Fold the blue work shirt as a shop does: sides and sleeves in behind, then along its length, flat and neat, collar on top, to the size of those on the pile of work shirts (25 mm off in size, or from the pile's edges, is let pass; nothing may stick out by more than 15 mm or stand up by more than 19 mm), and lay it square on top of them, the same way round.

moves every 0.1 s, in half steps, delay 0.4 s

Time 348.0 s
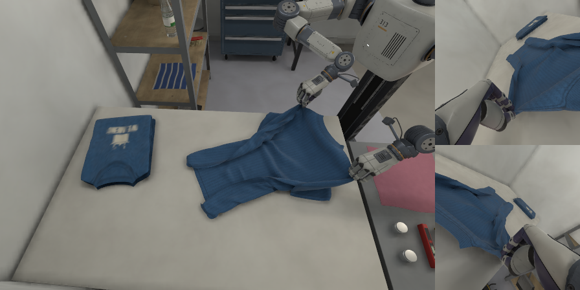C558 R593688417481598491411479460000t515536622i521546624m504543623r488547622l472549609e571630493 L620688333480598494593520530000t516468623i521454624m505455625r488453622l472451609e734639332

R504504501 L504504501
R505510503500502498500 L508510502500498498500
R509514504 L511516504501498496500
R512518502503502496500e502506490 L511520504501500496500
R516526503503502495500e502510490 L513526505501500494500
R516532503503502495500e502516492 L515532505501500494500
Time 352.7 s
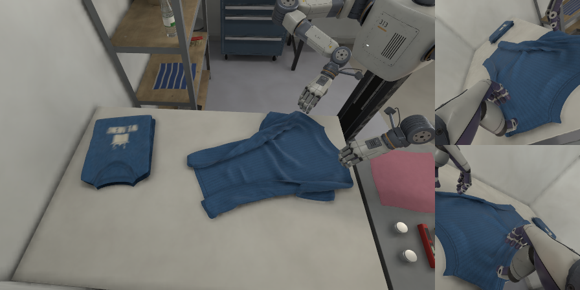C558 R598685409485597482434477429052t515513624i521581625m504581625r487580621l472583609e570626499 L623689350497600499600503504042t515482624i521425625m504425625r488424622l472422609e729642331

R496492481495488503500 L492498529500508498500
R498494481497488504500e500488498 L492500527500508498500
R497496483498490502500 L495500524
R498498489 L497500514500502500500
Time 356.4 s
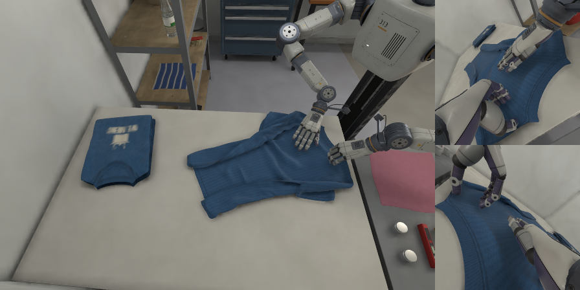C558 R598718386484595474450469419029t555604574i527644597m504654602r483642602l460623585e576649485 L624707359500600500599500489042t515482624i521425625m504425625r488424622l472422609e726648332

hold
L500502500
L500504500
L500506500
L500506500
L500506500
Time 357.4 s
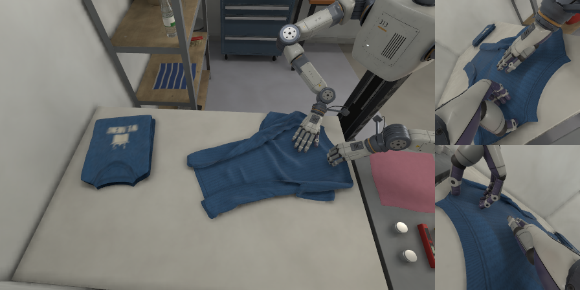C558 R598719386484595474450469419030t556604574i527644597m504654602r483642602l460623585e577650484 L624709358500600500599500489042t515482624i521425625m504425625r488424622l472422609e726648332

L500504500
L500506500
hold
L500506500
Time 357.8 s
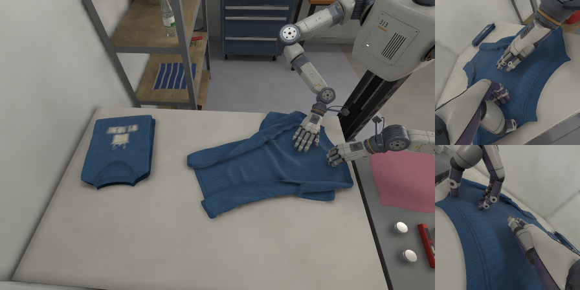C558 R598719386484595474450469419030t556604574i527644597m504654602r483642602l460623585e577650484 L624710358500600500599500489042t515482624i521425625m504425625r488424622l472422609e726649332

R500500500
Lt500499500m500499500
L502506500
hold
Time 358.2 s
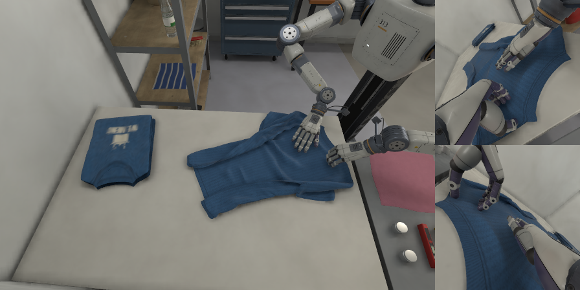C558 R598719386484595473450469419030t556604574i527644597m504654602r483642602l460623585e577650484 L624710358499600500599501489042t515482624i521425625m504425625r488424622l472422609e726649332

Li500500501
R498502500
R492508498500502500500 Lm500499501
R486516497500504500500
R483516494500504500500
R481514494500504500500
R479508494500504500500 L500504500
R479504492500504500500e499494496
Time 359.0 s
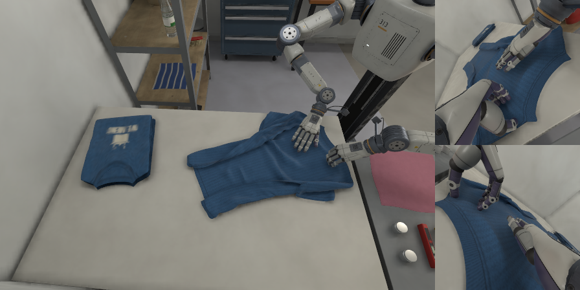C558 R598720386484595474449469420030t556604574i527644597m504654602r483642602l460623585e577651484 L624710359499600500599501489041t515482624i521425626m504425625r488424622l472422609e726649332

R477502491500504500500 L500506500
R477500491500504500500
R476500489500504500500 L502504500m500498500
R472500488500506500500 Li500499499
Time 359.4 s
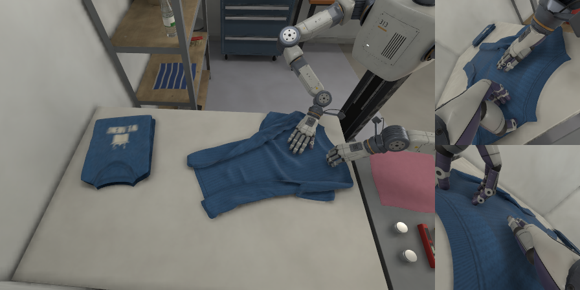C558 R593722384483595474447469421030t556604574i527644597m504654602r483642602l460623585e578652484 L624710359499600500599501489041t515481624i521425626m504425625r488424622l472422609e726649332

R472502486500506500500
R470502486500506500500 L500506500t500499501
R468500485e502492488
R465498483500504500500e503492486
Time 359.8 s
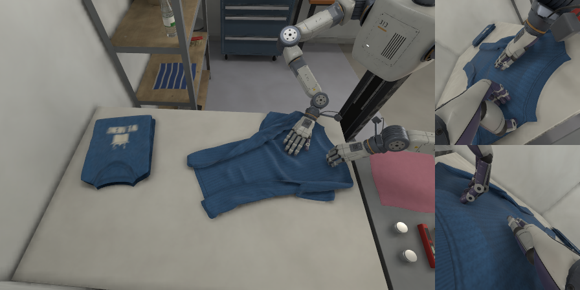C558 R589722383482595475445469423030t556604574i527644597m504654602r483642602l460623585e578651483 L624710359499600500599501489041t515481624i521425626m504425625r488424622l472422609e726649332

R465500481500506500500e503494486
R465502481500508500500 Lm500500501
R463500480500506500500 Lt500500499i500500501
R461500482500506500500 L500504500
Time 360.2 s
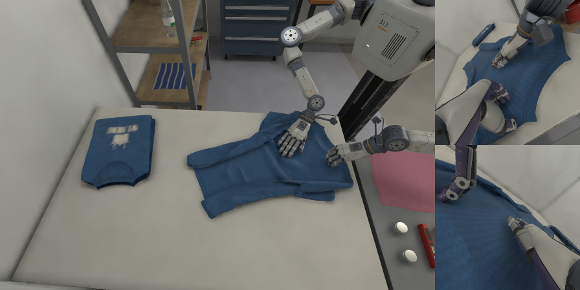C558 R582723380481595476441469425030t556604574i527644597m504654602r483642602l460623585e578651482 L624710359500600500599500489041t515481625i521425625m504424625r488424622l472422609e726649332

R461500482500506502500
R463500482500506502500
R463500482e507496485
R462500484498504502500e507498487 Lm500499500
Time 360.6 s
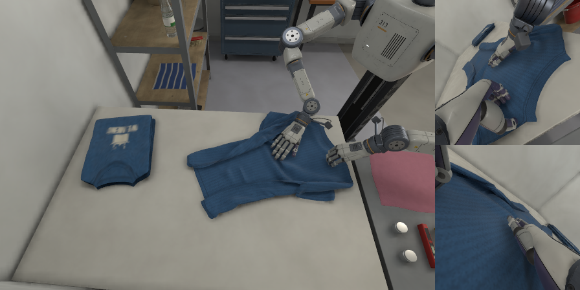C558 R573723375480595477438469428030t556604574i527644597m504654602r483642601l460623585e579651478 L624710359500600500599500489041t515481625i521425625m504425625r488424622l472422609e726649332

R462502484498506502500e508498483
R462504484 L502506500
R463500482500504502500 Lt500501500
R464500485498504502500
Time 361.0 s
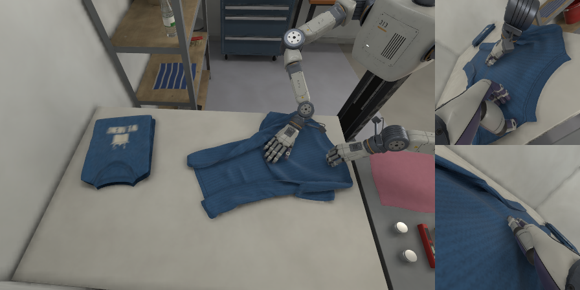C558 R566723372479595477436469430030t556604574i527644597m504654602r483642601l460623585e581651476 L624710359499600500599501489041t515481624i521425626m504425626r488424622l472422609e726649332

R466502485498504502500 Li500500499
R468502485498504502500
R470502486500504502500
R470502486500504502500
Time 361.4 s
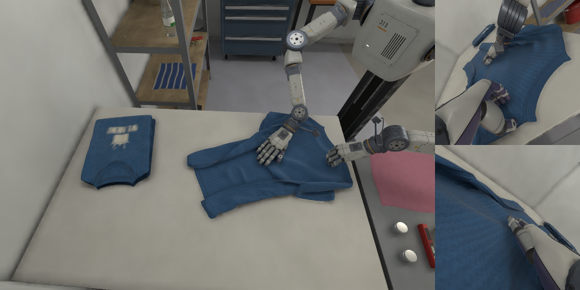C558 R557723368477595477433467433030t556604574i527644597m504654602r483642601l460623585e583651471 L624710359499600500599501489041t515481624i521425626m504425625r488424622l472422609e726649332

R470500486498504502500 Lt501500501
R470500488 Li500500501
R474502489500504500500
R474502489500504502500e519516486 Lt501501500
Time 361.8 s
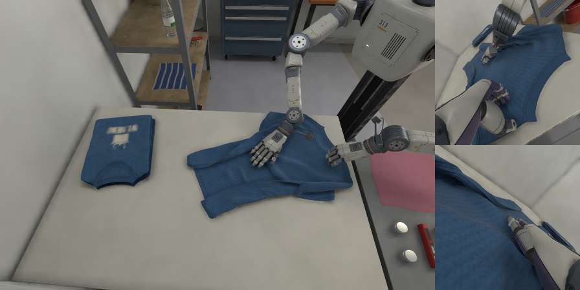C558 R551723365476594477432466435030t556604574i527644597m504654602r483642601l460623585e585652468 L624710359499600500599501489042t515482624i521425625m504425625r488424622l472422609e726649332

R476502489e519518486
R475504491500502502500e520514484
R478502489498504502500e520510480 Lm500500501
R480502490e523510478
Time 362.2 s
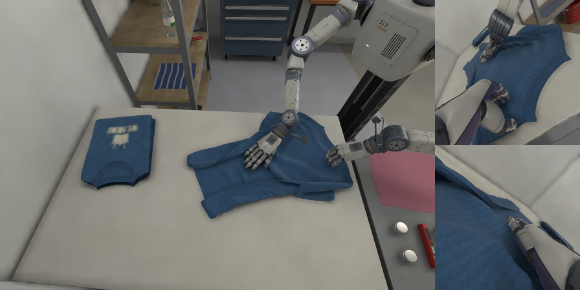C558 R544723362474594477430466437030t556604574i527644597m504654602r483642601l460623585e589655463 L624710359499600500599501489041t515481625i521425626m504424625r488424622l472422609e726649332

R478500489e526510475 Li500499500
R481502492500502500500
R491502496
R496500497
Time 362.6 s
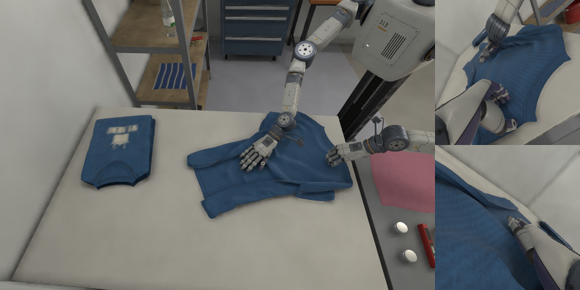C558 R540724361473594477429465439030t556604574i527644597m504654602r483642601l460623585e592657460 L624710359499600500599501489041t515481625i521425626m504425625r488424622l472422609e726649332

Lm500500499
hold
R502500500
R508496502
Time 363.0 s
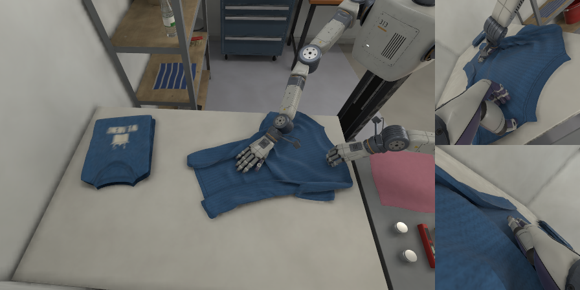C558 R536724359473594477428465440030t556604574i527644597m504654602r483642601l460623585e597658456 L624710359499600500599501489042t515482625i521425626m504425626r488424622l472422609e726649332

R512492502e484502519 Lm500500501
R520488504502502498500e482504527
R529488506 Lt500501500
R538490506502500498500 Lt500501499
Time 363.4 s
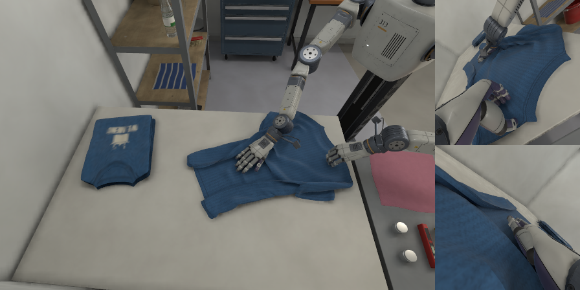C558 R536724359473593477429464440030t556604574i527644597m504654602r483642601l460623585e596658457 L624710359499600500599501489042t515481625i521425626m504425625r488424622l472422609e726649332

R540494506
R536500505502500498500 Li500500499
R526504503
R516512501500500498500 Lt500499501
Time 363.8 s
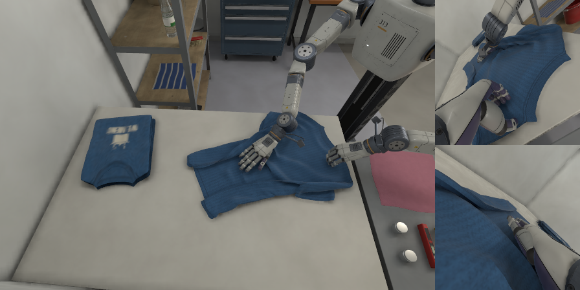C558 R541721360473594478428465440030t556604574i527644597m504654602r483642601l460623585e593658461 L624710359499600500599501489042t515482625i521425626m504425625r488424622l472422609e726649332

R508516502500500498500
R504512501 Lt500497500i500501501m500501500r500505500l500505500
Lt500492499i500503500m500503499r500506500l500506500
R500502500 Li500504500
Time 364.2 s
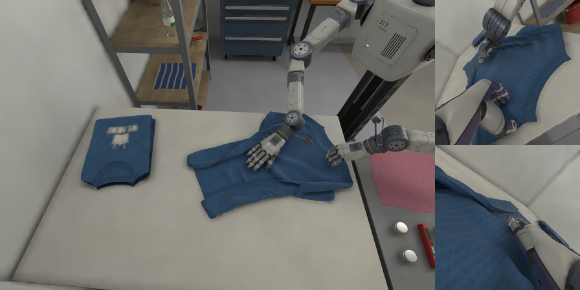C558 R548721361474594479428466440030t556604574i527644597m504654602r483642601l460623585e590660465 L624710359499600500599501489042t515482624i521425625m504425625r488424622l472422609e726649332

Lt500496500r500503500l500503500
Lt500500501i500501500m500502500r500503500l500502500
R500502500 Ll500502500
R500504500 L500506498t500501500m500502501r500502500l500502500
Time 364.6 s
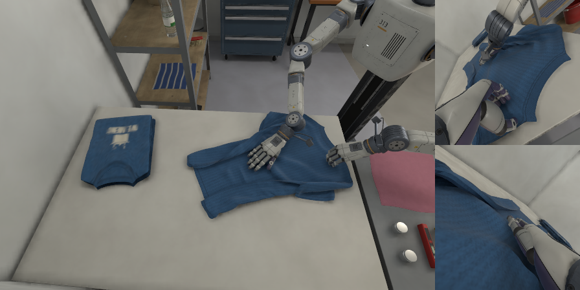C558 R549723361474594479428467440030t556604574i527644597m504654602r483642601l460623585e591660465 L624710359499600500599501489038t515479624i521426625m504426625r488428622l472427609e726649332

Li500501501r500502500l500502500
R498504498
R498504498 L502506498i500501500m500501500l500502500
R500504500 Lm500501500r500501500
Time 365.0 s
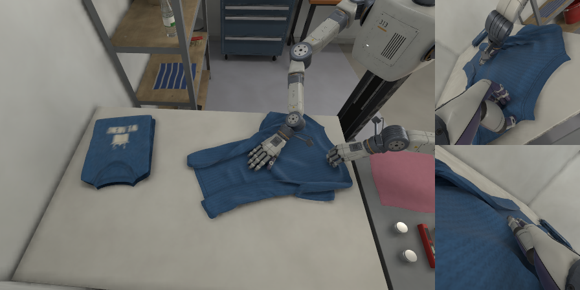C558 R549723361474594479428467440030t556604574i527644597m504654602r483642601l460623585e591661465 L624710359499600500599501489032t515475624i521428625m504429625r488433622l472430609e726649332

R500504500r500499500
R498506500r499503495 Lm500501500
R496504497r499500499
R493504496r499504493
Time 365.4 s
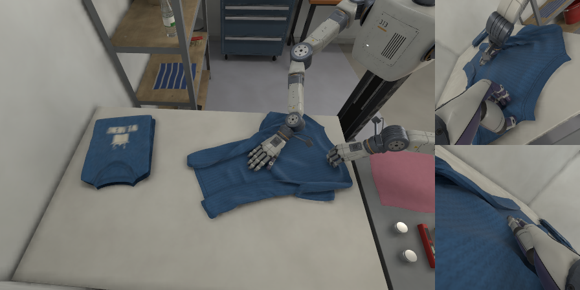C558 R549724361474594479428467439030t556604574i527644597m504654602r483642601l460623585e591661465 L623710359499600500599501489032t515476624i521429625m504430625r488434622l472432609e726649332

R489504496r499501497
R489504496r499504492
R489502496r499501495
R489502496m501500500r499503494
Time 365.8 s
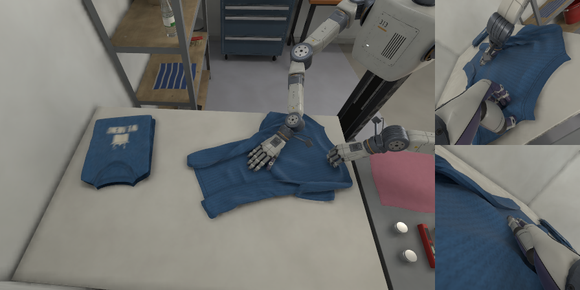C558 R549724361474594479428467440030t556604574i527644597m504654602r483642601l460623585e592661464 L624710359499600500599501489031t515476624i521429625m504430625r488435622l472433609e726649332

R487502495m501500500r500501500
R489502496r500501500
R489502496m500499500r501499503
R489504496r501499503
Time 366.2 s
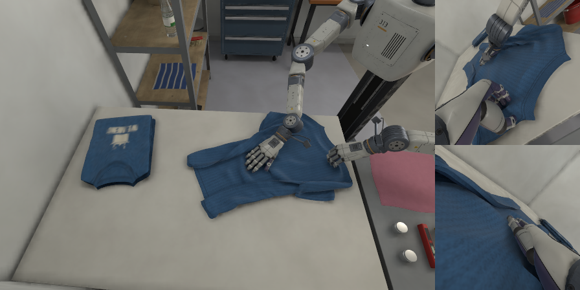C558 R547725361474594479428467440030t556604574i527644597m504654602r482645596l460623585e593661463 L624710359499600500599501489031t515476624i521429625m504430625r488435622l472433609e726649332

R489504496
R489504496m499499501
R489502496i500499500
R489504496
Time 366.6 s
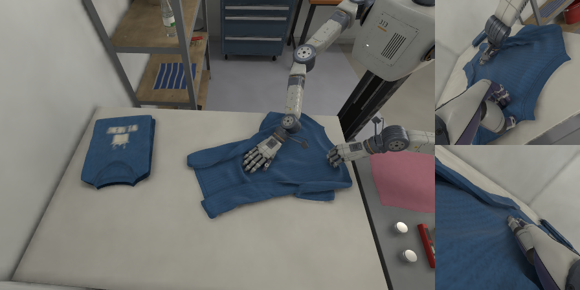C558 R544725360474594479428467439030t556604574i527644597m505654601r482646595l460623585e594661461 L624710359499600500599501489031t515476624i521429625m504430625r488435622l472433609e726649332

R488504498m499498502
R489504496
R487504495r500499500
R489504496r499500499
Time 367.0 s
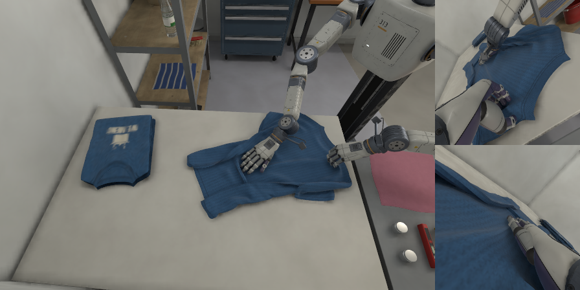C558 R542725359474594479428467439029t556604574i527643597m505654601r483645597l460623585e597660458 L624710359499600500599501489031t515476624i521429625m504430625r488435622l472433609e726649332

R488504498i500500501m499498503
R488504498r499500499
R492504498r500500501
hold
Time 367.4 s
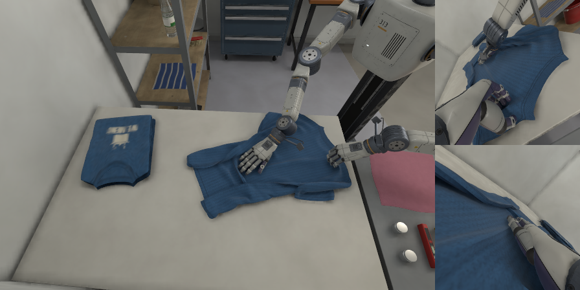C558 R539725358474594479428466439029t556604574i527643596m504654601r483645598l460623585e599660455 L624710359499600500599501489031t515476624i521429625m504430625r488435622l472433609e726649332

hold
Ri499499501
R502502502m499498503 L500504500t500502500i500499500m500499500r500498500l500498500
R502500502 Lt500506501i500495501m500495501r500491500l500492501
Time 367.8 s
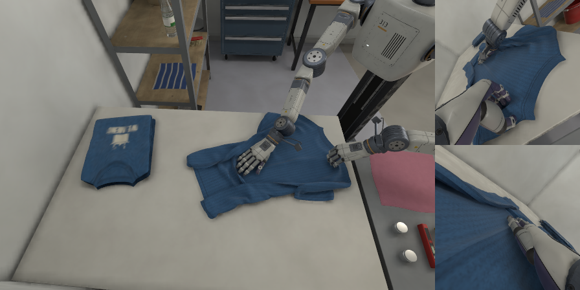C558 R537725357474594479428466439030t556604574i527644597m504654601r482646596l460623585e603659451 L624710359499600500599501489031t515476624i521429625m504430625r488435622l472433609e726649332

R502496502m499497504 L500502500t500510500i500492500m500491500r500486500l500486500
R504494503 L502500498t500509500i500492500m500491500r500488500l501487500
R505490503 L502496498t500508500i500493500m500492500r500493500
R510482502i501500499m500499501 L500490500t500504500i500495500m500495500
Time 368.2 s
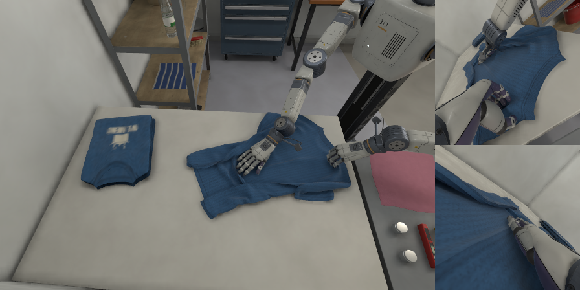C558 R538725357474594479428466440030t556604574i526643597m504654601r482645597l460623585e602659452 L624710359499600500599501489032t515477624i521429625m504429625r488434622l472432609e726649332

R512472502m500500499 L498482500t500501500i500498500m500498500
R516460503m501502497 L500472500t500499500i500501500m500501500
R518452504i500501500 L500466500
R521446506 L500460500
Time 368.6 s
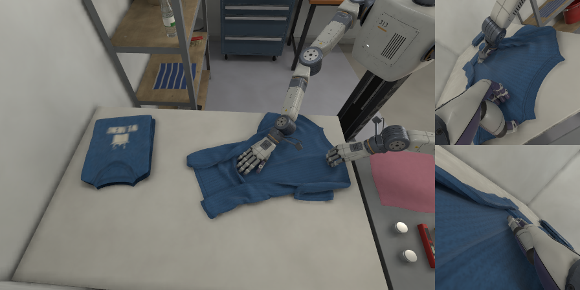C558 R538723358474594479428467440028t556604574i526643598m504651605r482645597l460623585e597659456 L624710359500600500599500489053t515487624i521419625m504419625r488420622l473417610e726649332

R523448509e468474528 L500458500
R518456512503504496500 L500462498500496500500
R517466516504508493500 L499466496500492498500
R518470522504510491500 L496468489500490498500
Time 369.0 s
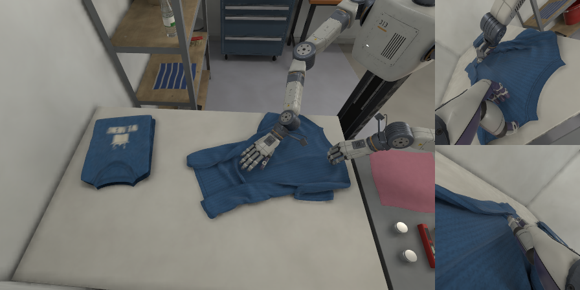C558 R541716358474594479428467440029t556604574i527644596m504653602r482645597l460623585e592657461 L624704358500600500599500489053t515487624i521419625m504419625r488419622l473417610e726647331

R516472530506512489500 L493468482500488500500
R517472538506512489500 L493468474500488500500
R518472544506512489500 L492468468500488500500
R518474553506512489500 L490470461498488500500
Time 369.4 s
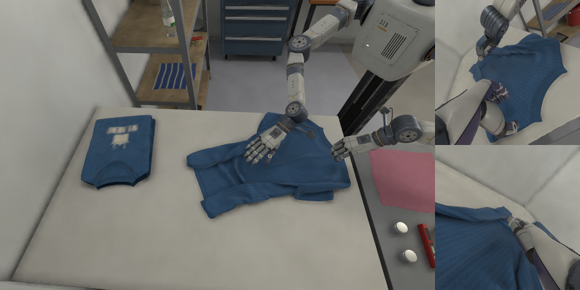C558 R546705362476595481424470442029t556604574i527644597m505653602r482645597l460623585e585651468 L624695358500600500600500493052t515487624i521419625m504419625r488419622l473417610e726644331

R517478557506512489500 L487472454498490500500
R516480562506512489500e475482542 L486474450500490500500
R515482564506512489500 L484476446500490500500
R515484566506512489500 L486480446500490498500
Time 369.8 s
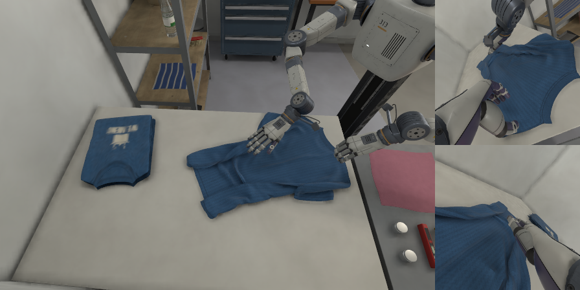C558 R550699371482598487417478448029t556604574i527644597m505653602r482645597l460623585e581649474 L622688352500600500600500502052t515487624i521419625m504419625r488419622l473417610e726642330

R515486568506510491500 L485480444500490500500
R511490567506508491500 L485482444500490500500
R509492565506510491500 L484486446498490500500
R508494561506508493500 L486488450498492500500
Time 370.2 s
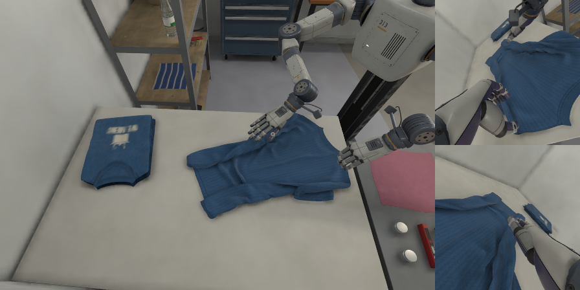C558 R554695384489599492411486456029t556604574i527644597m505653602r482645597l460623585e576646484 L619683341501600500600499510052t515487624i521419625m504419625r488419622l473417610e724642330

R508496559504508493500 L487490453500494500500
R507498555504506493500e491492543 L489492455500494500500
R506498550503506495500 L488492457500494500500
R503498547503506495500 L490494461500494500500
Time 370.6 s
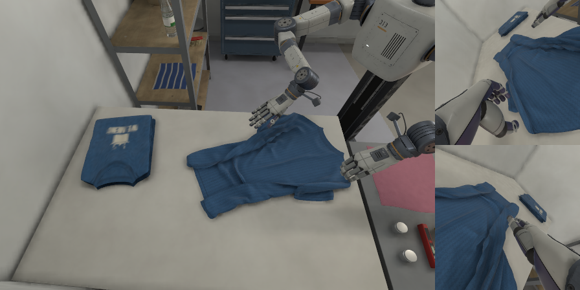C558 R556692397494600496408492461029t556604574i527644597m505653602r482645597l460623585e573646492 L616679330501600500599499516052t515487624i521419625m504419625r488419622l473417610e722642329

R503500544503506495500 L491496463498496500500
R504500542503504496500 L491496465498496500500
R505500536503504496500 L492496470500496500500e488492498
R502500523 L495498483e494494499
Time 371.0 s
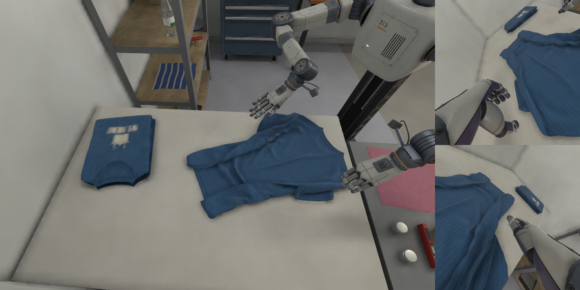C558 R558692410498600498406497466029t556604574i527644597m505653602r482645597l460623585e571645504 L613677319501600501598499521052t515487624i521419625m504419625r488419622l473417610e717643329

hold
hold
hold
Rr500501498l499501498
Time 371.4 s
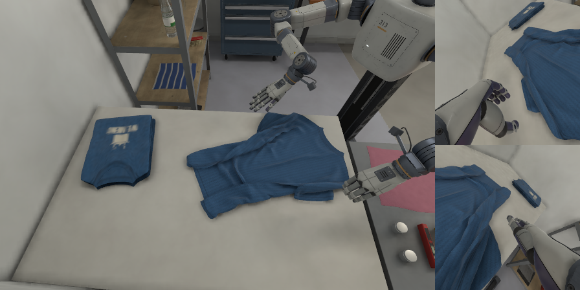C558 R559692418501600500405501469029t556604574i527644597m505653602r482645597l460623585e571645509 L612677313501600501597499524052t515487624i521419625m504419625r488419622l473417610e715642329

Rt510492504i499495505m500498502
Rt522467520i497485514m500488511r501497503l501500500
Rt513438538i495472522m499474518r503484513l504495507
Rt479416544i496471520m499466517r504475517l508488513
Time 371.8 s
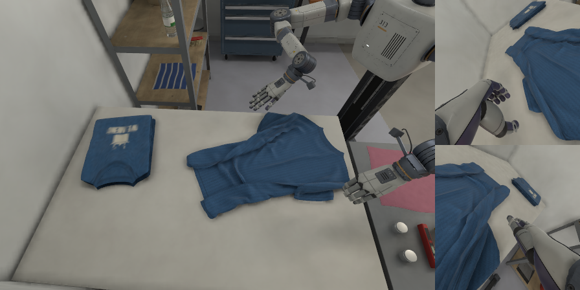C558 R559692419501600500405501469029t556604574i527644597m505653602r482645597l460623585e571645510 L611677312501600501597499524052t515487624i521419625m504419625r488419622l473417610e715642329

Rt441416529i498482511m500471512r504474515l509487513
Rt447446511i499489505m500481505r502483508l507487511
Rt469473498m500490502r501488504l504492506
Rt489491497l502495503
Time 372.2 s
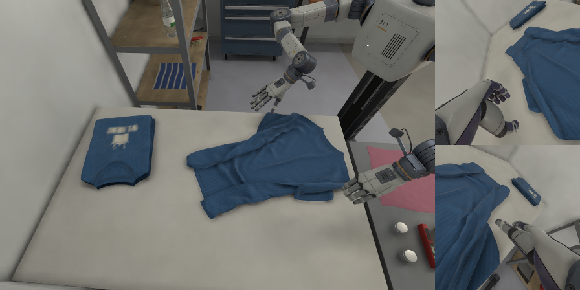C558 R559692419501600500405501469054t576559604i523622616m504633618r484633609l463621588e571645510 L611677312501600500597499524052t515487624i521419625m504419625r488419622l473417610e715642329

Rm500498500
hold
Rt499499500l501499501
hold
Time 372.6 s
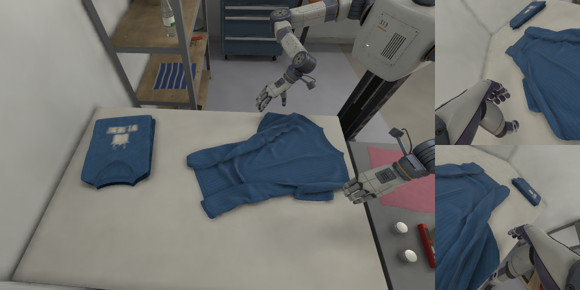C558 R559692419501600500405501469096t520492624i521607624m504608625r487610621l471606601e571645510 L611677312501600500597499524052t515487624i521419625m504419625r488419622l473417610e715642329

Rl500499501
Rl500501500
Rt500511501i500485501m500489500r500488500l500493504 L498504500t500495500i500505500m500505500r500505500l500503500
R500504502t500512501i500483501m500488500r500487500l500491505 L494512501500498500500
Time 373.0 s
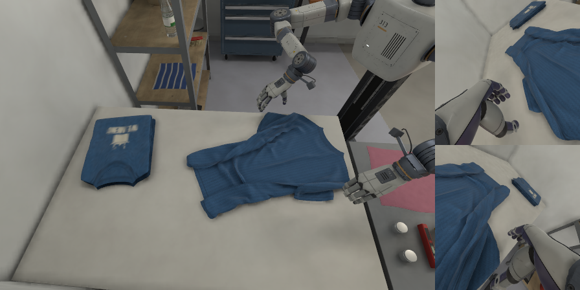C558 R559692419501600500405501469096t515488623i521606624m504606625r488607621l472604602e571645510 L611677312501600500597499524052t515487624i521419625m504419625r488419622l473417610e715642329

R500506502t500514501i500487501m500488500r500487500l500490505 L489518504t500495500i500505500m500505500r500505500l500503500
R499508504t500513500i500487500m500488500r500487500l500490503 L489520506i500502500m500501500l500504500
R499508504t500513500i500487500m500488500r500487500l500489502 L487524503500498502500t501488498i500506499m500503499
R499510504t500512500i500489500m500488500r500488500l500489500 L487528505t500498500i500502500m500501500
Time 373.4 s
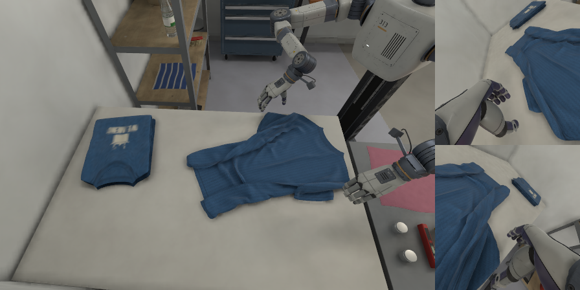C558 R559692419501600500405501469089t515494624i521596625m504600625r488599621l472599605e571645510 L611677312501600500597499524047t515484624i521422625m504422625r488422622l473419610e715642329

R499512504t500511500i500495500m500488500r500494500 L485532505500496500500t500492499i500505500m500504500
R497514505t500501500m500499500r500494500l500496498 L485536505498496500500t499505501i500498501m500500501
R497516505500500502500t501513498i500491499m500497499 L484538507
R499518506t500501500i500498500m500499500l500499500 L484540507500496502500t500506501i500497500
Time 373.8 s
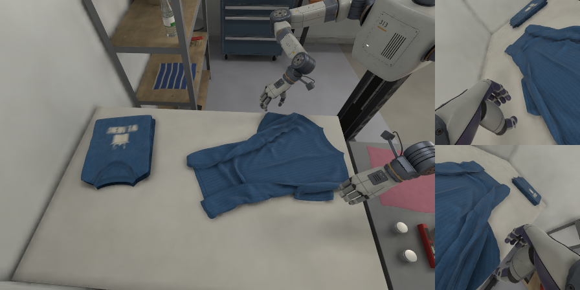C558 R559693420501600500405501469056t515511624i521579625m504584625r488583621l473582611e571646511 L609682313501600500597499526034t515476623i521428625m504426625r488425622l473423610e713644329

R501518504t501514498i500493499m500493499 L487540505
R500520502t499497500i500503500m500497500 L489542506500496500500
R500522502 L491540504500496500500
R500522500t499494501 L493538503
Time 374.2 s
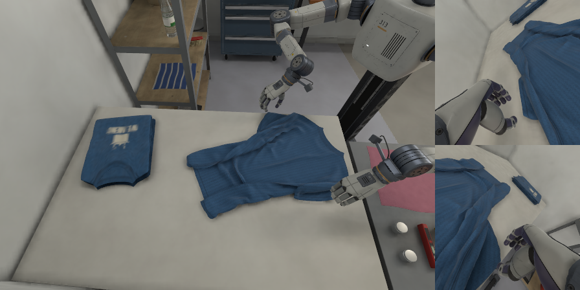C558 R559697421500600500405500469036t516522624i521571625m504577625r488575621l473577609e572648512 L605691315500600500596500529038t515480624i521426626m504426625r488425622l473423610e710648330

R500522500 L498534502500498500500
R500520500 L500530502
R500520500e500502500 L500526502
R500518500 L500524502
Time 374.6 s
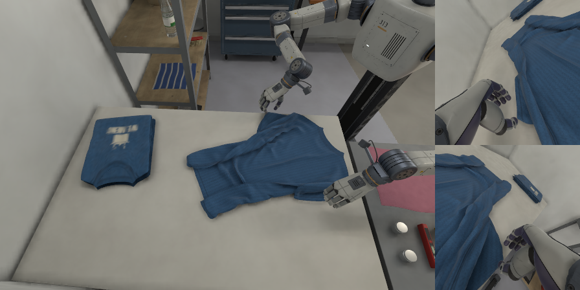C558 R559701422500600500405500469037t515521624i521573625m504574625r488575621l473577609e572649513 L603698316500600500595500531039t515480625i521426625m504426626r488425622l473423610e708651331

R500514500 L500520500
R500514500 L500516500
R500512500 L500512500
R500510500 L500512500
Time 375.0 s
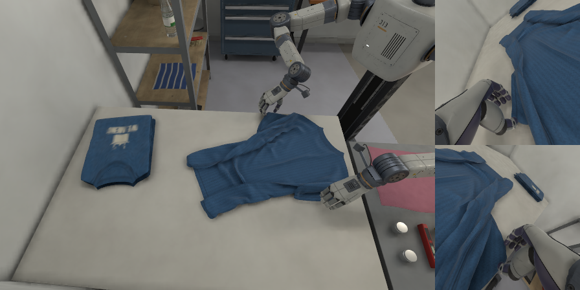C558 R558706422500600500405500469039t515520624i521574625m504574625r488575621l473577609e573651512 L603706316500600500595500531039t515480625i521426625m504426626r488425622l473423610e708654332

R500508500 L500508500
L500504500
hold
hold
